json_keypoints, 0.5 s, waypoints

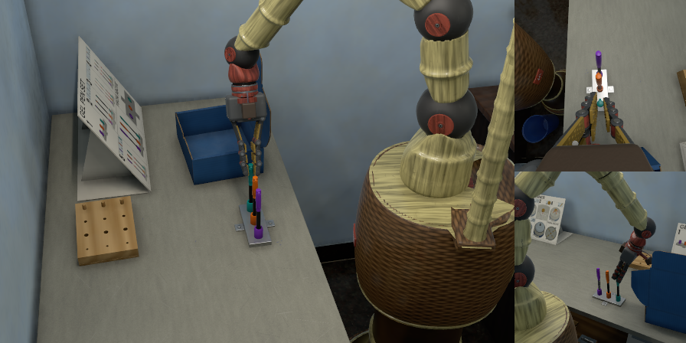R 466 -54 147, -10 40 -91, 97 25 1, 12. Base. Camera 367 1310 1193, 5 -79 -61, -100 -6 0
{"arm": {"points": [477.5, -102.3, 256.0, 450.7, -58.2, 146.5, 481.3, -50.3, 146.8]}, "base": [0.0, 0.0, 0.000]}

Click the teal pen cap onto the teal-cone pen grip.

{"arm": {"points": [477.3, -102.4, 254.5, 443.1, -60.1, 145.0, 488.4, -48.4, 145.4]}}
